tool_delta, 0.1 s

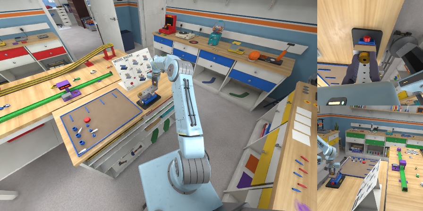R -20 557 738, 0 100 0, 91 0 -42, 25. Base. Camera 696, 0 75 66, 100 0 0

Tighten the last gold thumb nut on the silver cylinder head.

R498500500500500515490 B500500500
